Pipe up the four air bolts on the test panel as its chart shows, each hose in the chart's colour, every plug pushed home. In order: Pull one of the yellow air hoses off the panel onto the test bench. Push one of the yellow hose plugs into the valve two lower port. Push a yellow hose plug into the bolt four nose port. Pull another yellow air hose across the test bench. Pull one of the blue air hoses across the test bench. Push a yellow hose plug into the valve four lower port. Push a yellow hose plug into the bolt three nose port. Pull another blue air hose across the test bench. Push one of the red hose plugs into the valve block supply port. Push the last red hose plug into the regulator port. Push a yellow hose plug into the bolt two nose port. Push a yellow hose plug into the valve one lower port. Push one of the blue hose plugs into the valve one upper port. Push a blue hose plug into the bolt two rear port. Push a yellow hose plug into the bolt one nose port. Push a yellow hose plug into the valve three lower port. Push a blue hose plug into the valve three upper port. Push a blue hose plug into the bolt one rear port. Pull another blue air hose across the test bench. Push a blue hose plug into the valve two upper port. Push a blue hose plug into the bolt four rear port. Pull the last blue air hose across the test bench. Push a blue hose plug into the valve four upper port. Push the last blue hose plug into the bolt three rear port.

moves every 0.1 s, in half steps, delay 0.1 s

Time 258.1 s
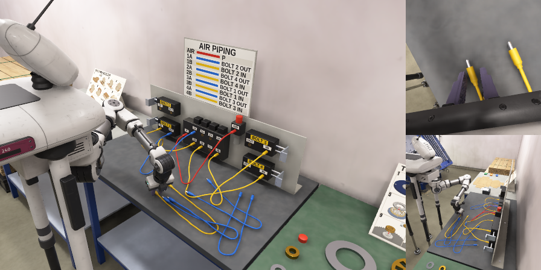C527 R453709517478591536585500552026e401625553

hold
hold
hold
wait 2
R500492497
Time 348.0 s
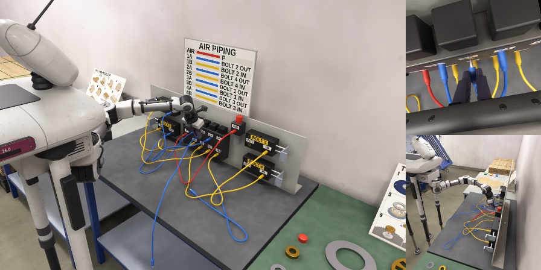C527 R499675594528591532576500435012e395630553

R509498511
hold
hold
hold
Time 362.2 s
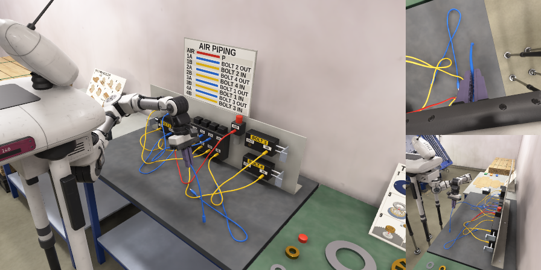C527 R491651486522595479432500427005e407619551

R494510510500498500500
R488516516500496500500
R483522522500496500500
R478530528500496500500
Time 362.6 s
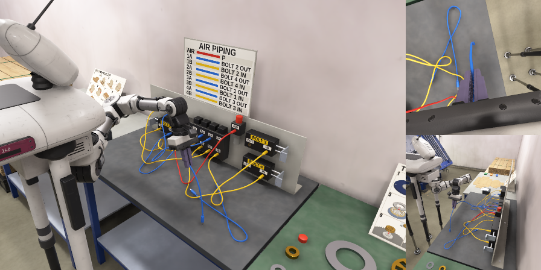C527 R489653489523595479433500426005e403622552

R474534533498496499500
R471538536498496499500e442534505
R467542538498496499500e436538503
R463544539498496499500e432540499
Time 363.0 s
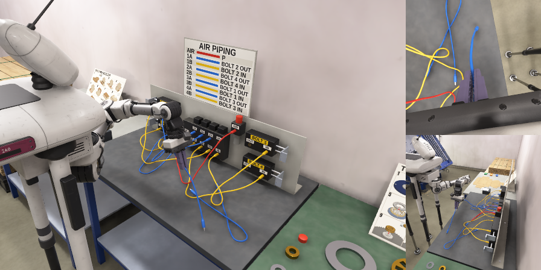C527 R484660495524595479435500424005e395628553

R463548539498496499500e429544496
R466554539498496499500e438548491
R466560536
R467566535500498500500
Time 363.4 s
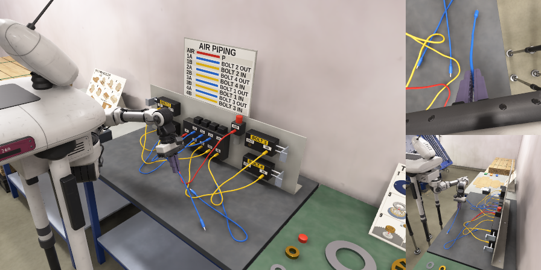C527 R476671504526594478437499422005e380638552

R468570533e441544483
R471572530e448538481
R474572527502498501500e456536480
R479570521503498503500e469534484
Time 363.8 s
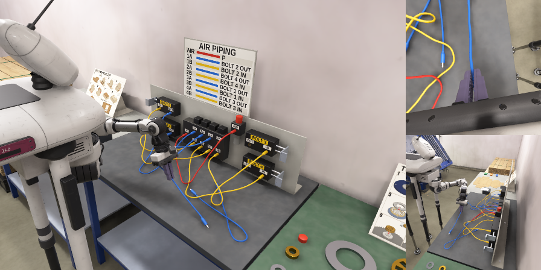C527 R469686511527594478438499421005e368648548

R483570517e473532485
R484568515503500503500e479528487
R485560514503500503500e484524488
R488546511e485518490
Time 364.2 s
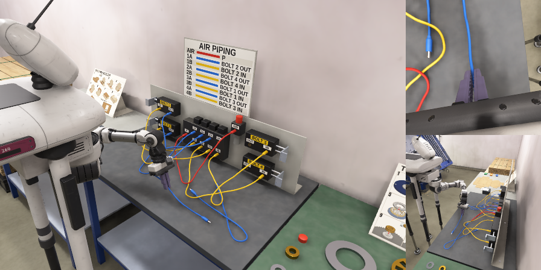C527 R465701516525595480439500421005e362655545

R492530506502500501518
R496514505
hold
hold
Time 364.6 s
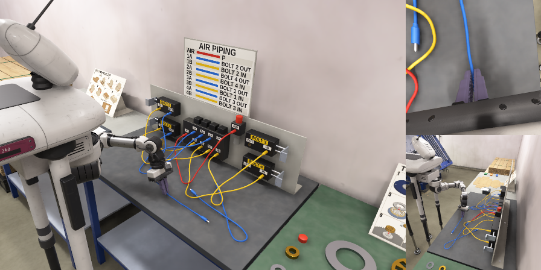C527 R464709517524595481439500421005e360658543

hold
hold
R500498500
R497486503
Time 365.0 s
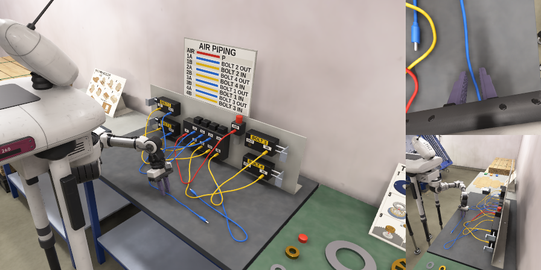C527 R463709517524595481439500421023e360658543

R492468506
R485446511
R483430514
R484438512
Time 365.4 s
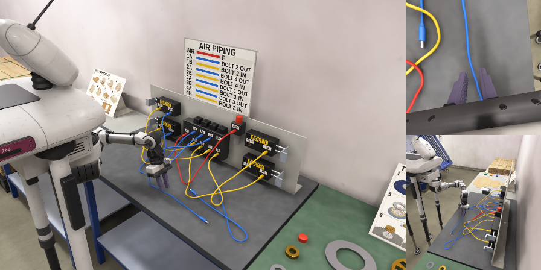C527 R462702519524595481439500421023e358655543

R489458509
R496480505
hold
R500500500
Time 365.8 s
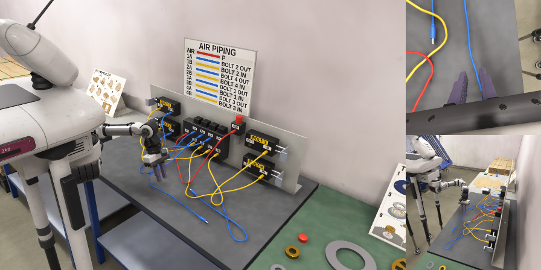C527 R459692521524595481439500421023e356651543

hold
R501498498
R512492489498502499500e515490508
R525484477e528486517
R545476457497504497500e554486526
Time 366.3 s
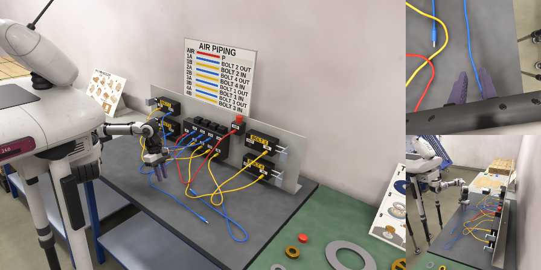C527 R461691519525595480438500422023e357650543

R565472440495506496500e582484534
R579480428497506495500e602488536
R586490423497508495500e609494534
R585496420494508495500e618498523
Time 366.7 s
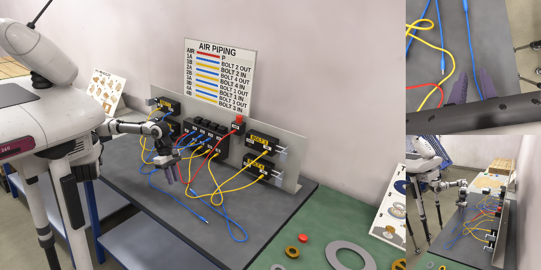C527 R478686504527594477434500425023e380646552

R588500420494508495500e619500516
R585504420495508493500e618502505
R583510424495506493500e612508497
R571522434497506495500e596512491
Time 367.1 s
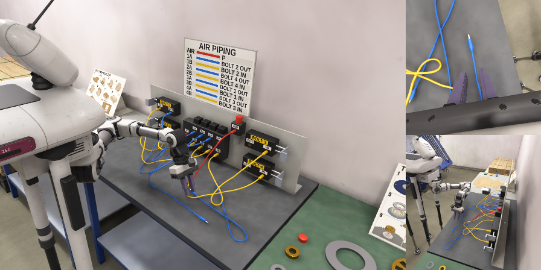C527 R494686488528592472430500429023e400646554

R555534450498504496500e569518491
R535534469e542518491
R516528485498500499500e517516496
R507514495
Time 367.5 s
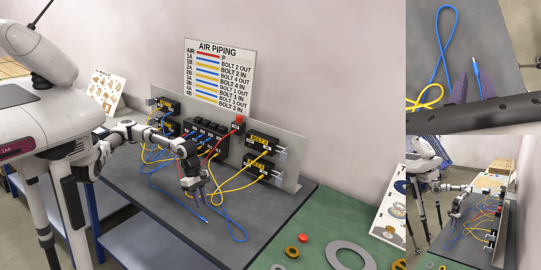C527 R505693479529591470428500430023e416649552

hold
hold
hold
R498512499
R498526499500498500500
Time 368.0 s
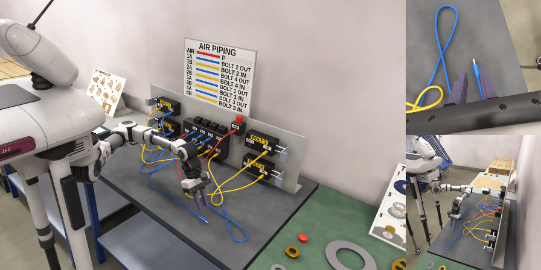C527 R505694478530591469428500430023e417650552

R498542496
R498554496500496500500
R502552494
R504540493e505512497
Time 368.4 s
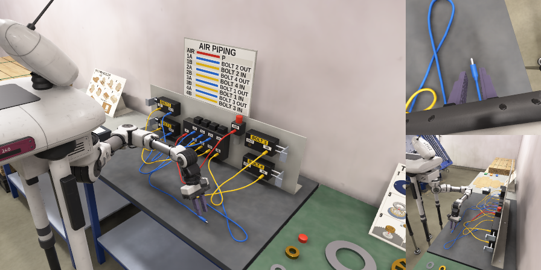C527 R505702478530591470430500429023e416655551

R505528494e508506497
R504518495
hold
hold
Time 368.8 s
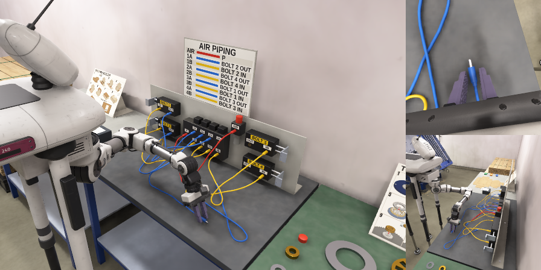C527 R506708477530591470430500429023e417657550

R501506498500500500477
hold
hold
hold
hold
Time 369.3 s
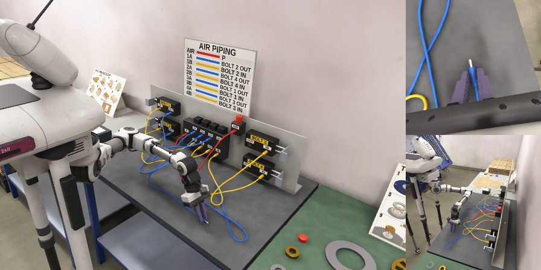C527 R506708476531591471430500429012e417657550

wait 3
R499498502
R498486506500498500500
R499460513500492500500
R503440521500484500500
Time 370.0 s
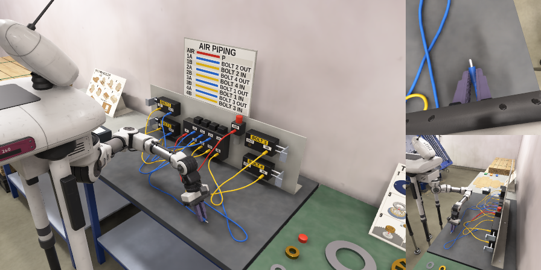C527 R506707477531591471430500428012e417657551

R515426529500474500500
R526418534500466500500e511450502
R532414533500462500500e518440500
R532414533500462500500
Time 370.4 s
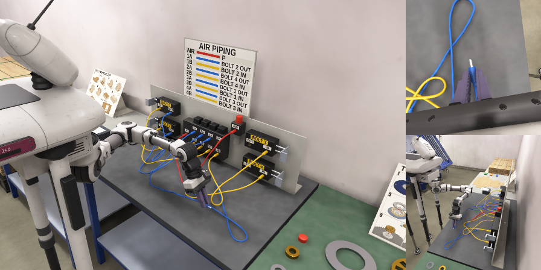C527 R508692483536591477445500417012e417649552

R534416535500460500500
R534418537500460500500e522442493
R534426543500462500500e517444493
R535436554500462500500e512448492
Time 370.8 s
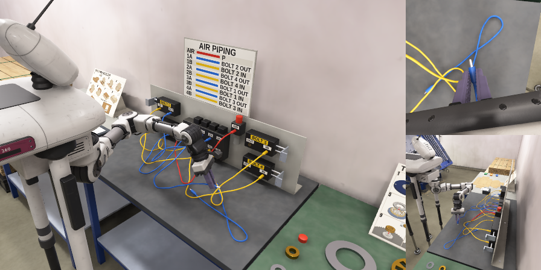C527 R516674490541591488472500404012e421637551

R540452567500462500500
R542466579501464498500
R543472585501464498500
R541476586502464501500e515476492
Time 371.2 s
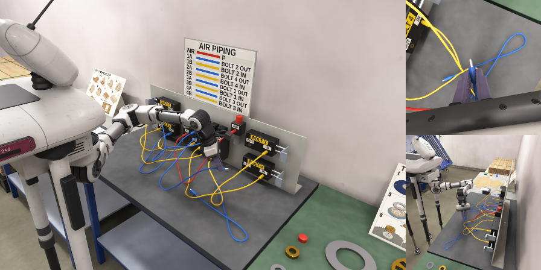C527 R524662504542591499499500400012e423629550

R542482582502464501500e519476490
R542494579501462498500e522482490
R542522577501456498500e528494490
R544554571501452498500
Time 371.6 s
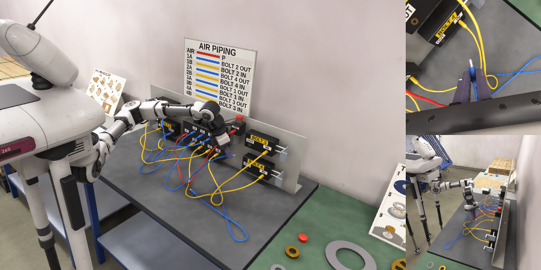C527 R533659522541591511527500404012e427624548

R545582564503448500500
R545596558502446501500
R540594551500452500500e547536483
R533588542501462498500e541534483
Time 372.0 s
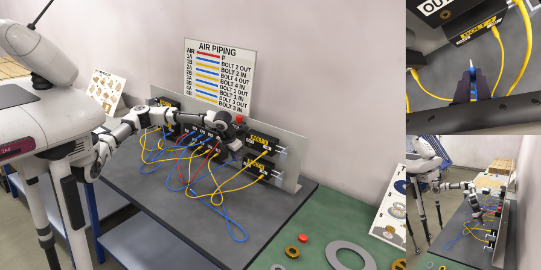C527 R543674537533591526561500421012e436629545

R522572527501476498500e529534488
R512560513500488500500e517530493
R505540507e508516497
R503526503
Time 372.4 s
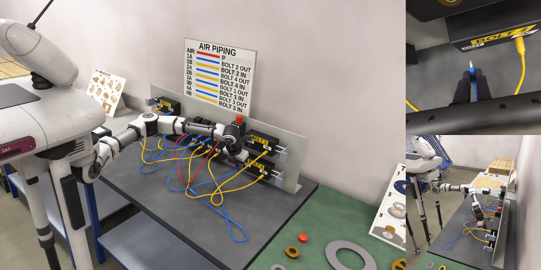C527 R548689544527591532576500435012e443636542

hold
hold
hold
hold
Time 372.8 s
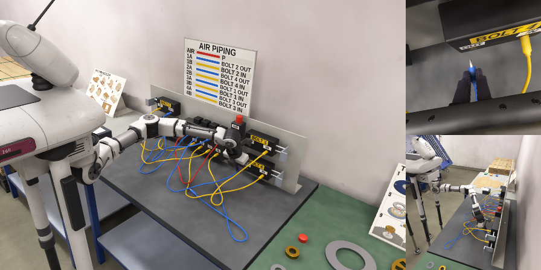C527 R549693544528591532576500435012e443638542

R508504499
R516506500
R520504504
R522502508
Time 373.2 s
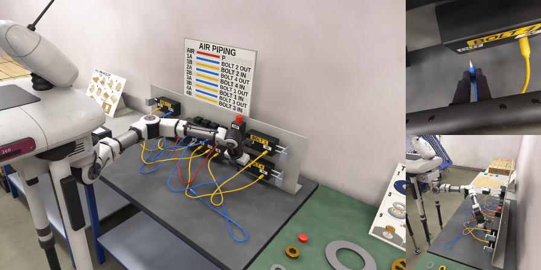C527 R550693544527591532576500435012e445638541

R519502511
R515502516501500498500
R512500513
R508498509
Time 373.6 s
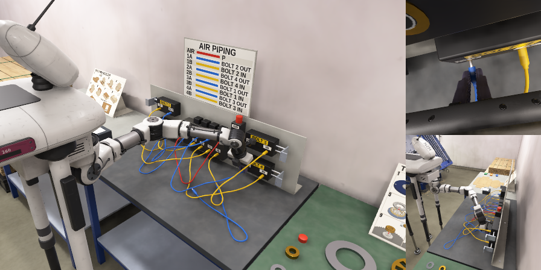C527 R554694547527591532576500435012e449639539

R508498507
hold
hold
R505498504
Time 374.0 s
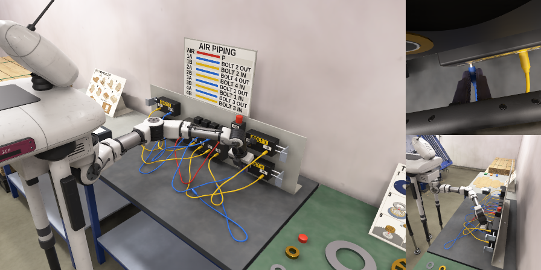C527 R555694547527591532576500435012e449639539

R506498505
R508498509
R512500513
R515500516
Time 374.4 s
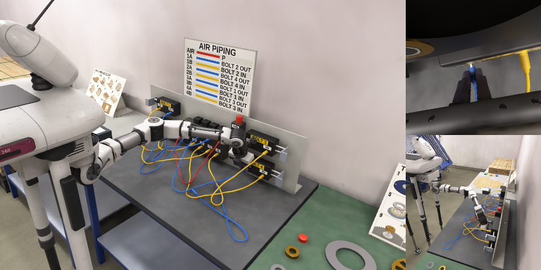C527 R555694547527591531576500435012e449639539

R517500517
R515500516
hold
hold
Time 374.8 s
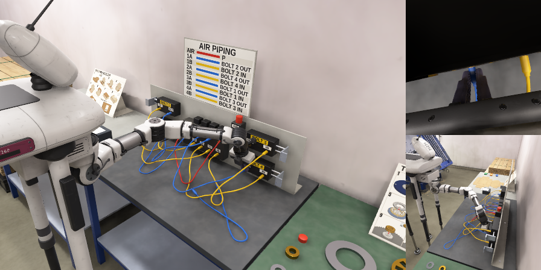C527 R556694548526592531576501435012e451640538

R509500511
R506500505
R503500503
R498500499
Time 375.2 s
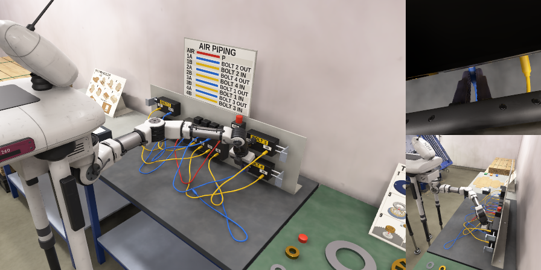C527 R556694548526591531576500435012e450640538

hold
hold
hold
R500500497500500500512
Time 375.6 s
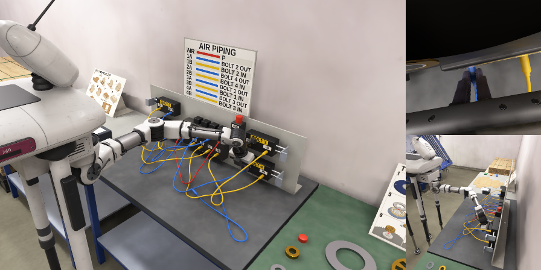C527 R556694548528590532576500435012e449640539

hold
hold
hold
R499498502
R496490499e499486502
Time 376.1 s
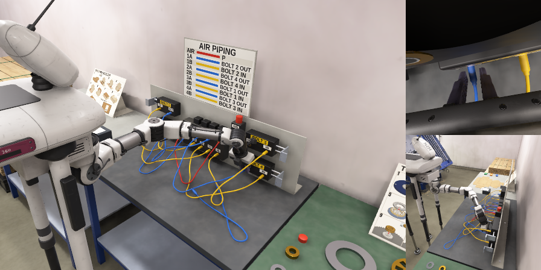C527 R556694548528590532576500435024e449640539

R492478493
R488460487
R483446480
R474432472
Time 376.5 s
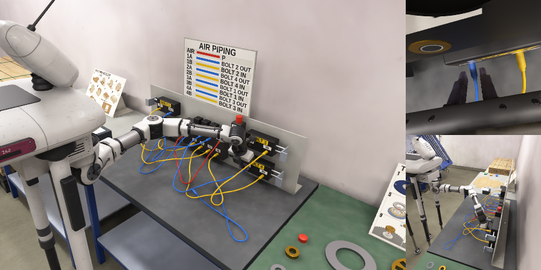C527 R554689547528590532576500435024e448637540

R468424467499500502503e479456508
R462416464e478448507
R459416456e476452506
R458428445499504502500e478460504
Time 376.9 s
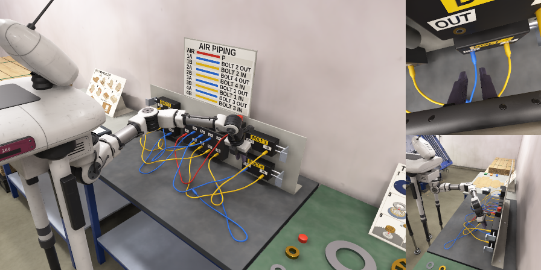C527 R548673540528590532576500434024e443627541

R460440430496508505500e483466501
R463456412495512506500e495474496
R469472393493516508500e508482491
R477490384492518509500e523492486
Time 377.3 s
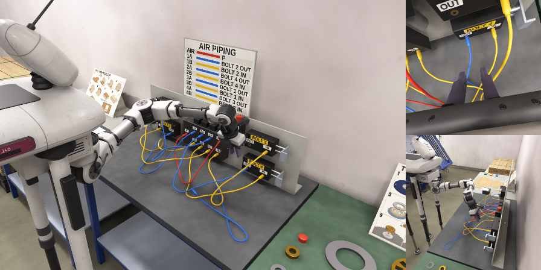C527 R539659525528592529572500430027e439620542

R488508383492518509500e536500481
R501528384493518508500e546510474
R511542384493520508500e553518469
R515548386495518506500e557520465
